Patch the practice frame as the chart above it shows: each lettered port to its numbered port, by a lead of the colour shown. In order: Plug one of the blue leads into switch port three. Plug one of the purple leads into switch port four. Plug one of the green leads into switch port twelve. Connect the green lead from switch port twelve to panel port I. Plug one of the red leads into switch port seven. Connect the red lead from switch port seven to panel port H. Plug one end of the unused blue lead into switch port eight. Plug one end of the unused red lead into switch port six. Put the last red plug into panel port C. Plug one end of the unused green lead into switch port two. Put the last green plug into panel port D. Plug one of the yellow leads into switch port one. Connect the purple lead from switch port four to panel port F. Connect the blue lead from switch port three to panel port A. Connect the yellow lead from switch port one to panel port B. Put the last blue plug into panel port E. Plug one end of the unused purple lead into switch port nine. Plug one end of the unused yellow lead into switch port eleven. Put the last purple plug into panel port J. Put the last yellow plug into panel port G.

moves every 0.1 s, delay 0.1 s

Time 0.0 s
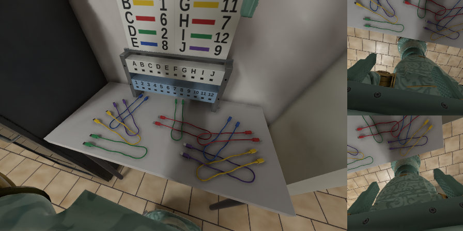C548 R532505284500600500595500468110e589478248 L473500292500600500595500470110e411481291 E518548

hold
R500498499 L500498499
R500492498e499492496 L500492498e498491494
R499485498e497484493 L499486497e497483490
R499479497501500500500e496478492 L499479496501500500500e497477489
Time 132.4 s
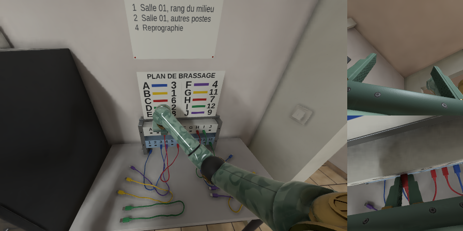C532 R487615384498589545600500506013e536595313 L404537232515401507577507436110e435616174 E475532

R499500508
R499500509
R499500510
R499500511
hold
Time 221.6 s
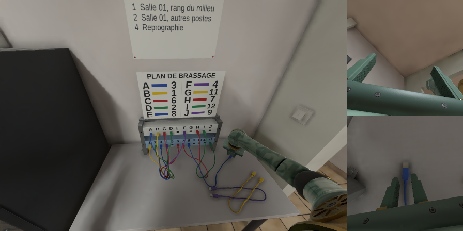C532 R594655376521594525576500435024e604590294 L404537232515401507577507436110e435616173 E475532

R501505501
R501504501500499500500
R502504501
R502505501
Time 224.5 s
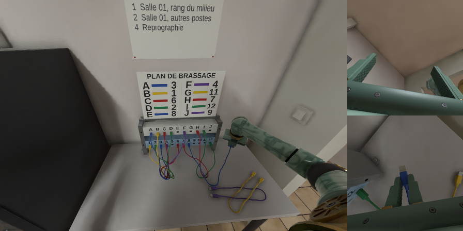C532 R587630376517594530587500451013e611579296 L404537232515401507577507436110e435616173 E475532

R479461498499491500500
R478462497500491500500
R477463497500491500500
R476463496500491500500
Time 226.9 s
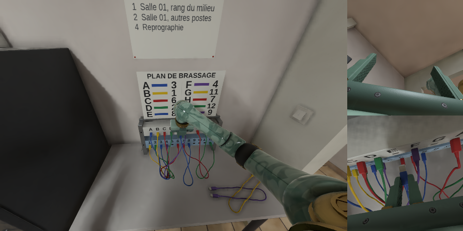C532 R508613375499595533600500506013e565587319 L404537232515401507577507436110e435616173 E475532

R499504509
hold
hold
hold
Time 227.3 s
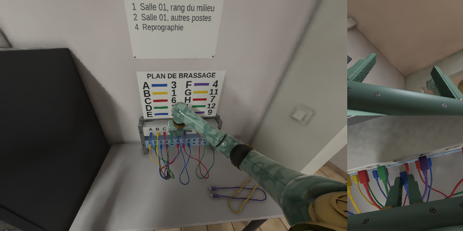C532 R507615378498594533600500506013e564587319 L404537232515401507577507436110e435616173 E475532

hold
hold
R500499501498500500500
R500498503497500500500
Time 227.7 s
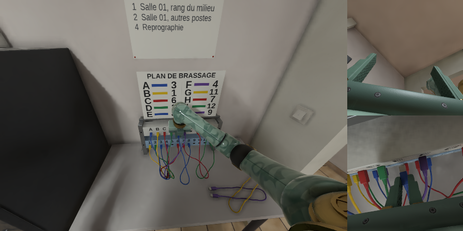C532 R508615378498594533600500506013e564587319 L404537232515401507577507436110e435616173 E475532

R500498504
R500500504499500500500
R500500505
R500499506
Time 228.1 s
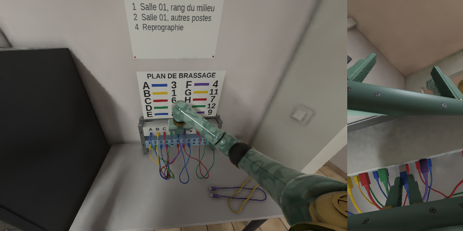C532 R507615380498595530600500506013e562586321 L404537232515401507577507436110e435616173 E475532

R500499506
R500499506
hold
hold
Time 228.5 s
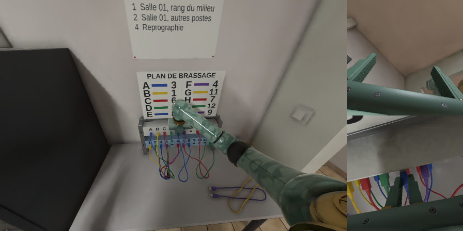C532 R507615382498596529600500506013e561585321 L404537232515401507577507436110e435616174 E475532

hold
R500500503
R500500505
R500499506
R500499507
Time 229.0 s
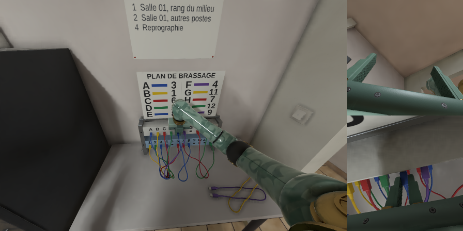C532 R507615383498596529600500506013e561585322 L404537232515401507577507436110e435616174 E475532

R500500508
R500500509
R500500508
R500499509
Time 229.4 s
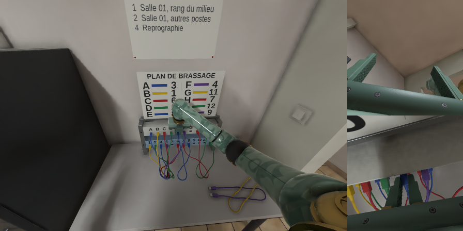C532 R507615384498596529600500506013e559584323 L404537232515401507577507436110e435616174 E475532

R500499510
R500500511
R500500512
hold
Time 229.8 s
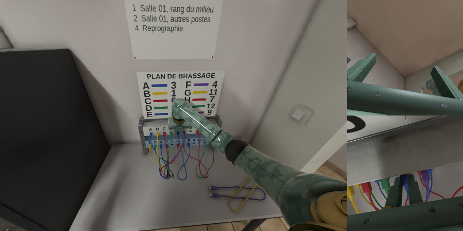C532 R507615384498596528600500506013e559584323 L404537232515401507577508436110e435616175 E475532

hold
R500499511
hold
R500499507
R500499501
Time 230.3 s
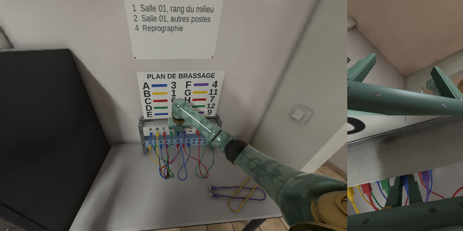C532 R507615384499596528600500506013e559584323 L404537232515401507577508436110e435616175 E475532

R500499498
R500499498
hold
hold
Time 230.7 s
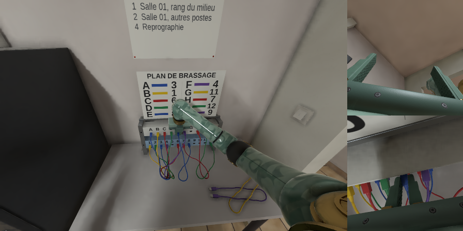C532 R507615383498595530600500506013e561585321 L404537232515401507577507436110e435616173 E475532

hold
R500499499
hold
hold
hold
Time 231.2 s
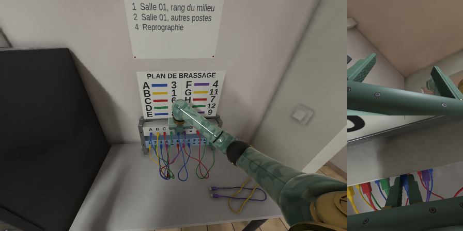C532 R507615383498595530600500506013e561585321 L404537232515401507577507436110e435616173 E475532

R500499499
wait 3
R500499499500500500511
hold
hold
R501500500
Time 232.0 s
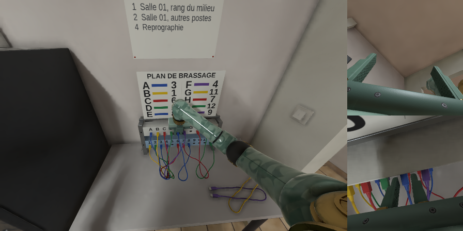C532 R507615383498595530600500506024e561585321 L404537232515401507577507436110e435616173 E475532

R501498498
R502490490
R503480479
R506475465
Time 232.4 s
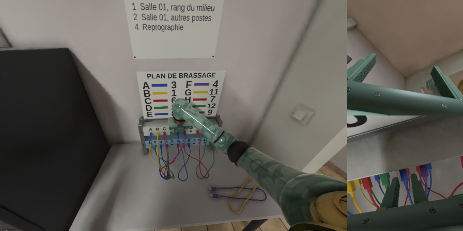C532 R508611379498595530600500506024e563584321 L404537232515401507577507436110e435616173 E475532

R511474453500499500476
R520479448500493500500
R530484451501486500500
R543491460502478500500e557500476
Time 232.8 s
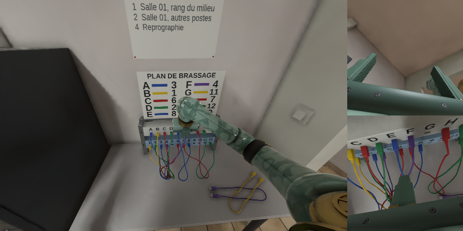C532 R514602361495595532599501513000e574582320 L404537232515401507577507436110e435616173 E475532

R552498470502472500500e561507462
R553509479502471501500e565499454
R550516484502472501500e568482450
R541522486503473501500e557477451
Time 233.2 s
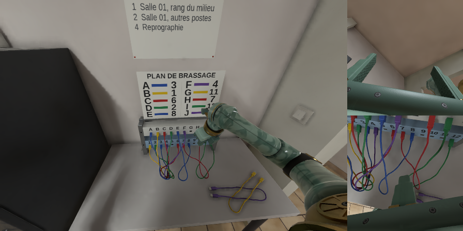C532 R534603350481593531587501549000e600582305 L404537232515401507577507436110e435616173 E475532

R530527486503474502500e537493453
R524533485503474502500e518517452
R522542481502472502500e504535448
R520549477502470503500
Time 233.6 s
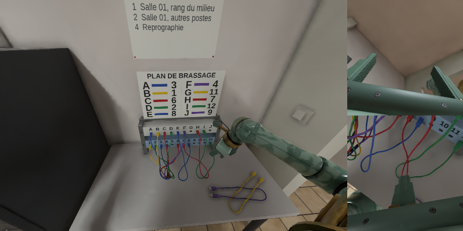C532 R547616343467591525562501578000e617581284 L404537232515401507577507436110e435616173 E475532

R515554474502469503500
R511555474502468503500e487527465
R507553476502469503500e486522476
R505549480501473503500e486518486
